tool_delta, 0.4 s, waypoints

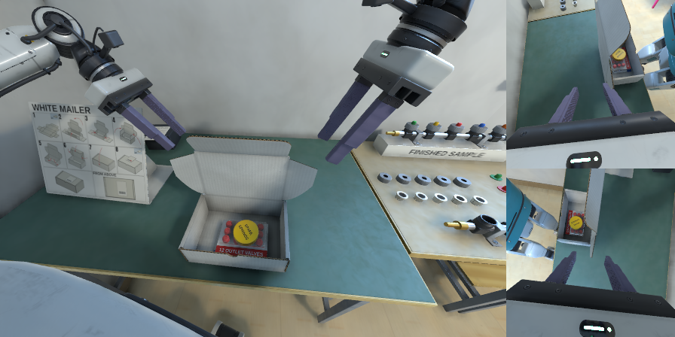R 153 189 282, -34 94 3, 10 0 99, 70. L -208 236 385, 57 82 -6, -10 0 -99, 60. Base. Head 20 42. Camera 462, 0 67 74, 100 0 0

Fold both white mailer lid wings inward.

R531505564499500500475 L481508563503500502500 B500500500
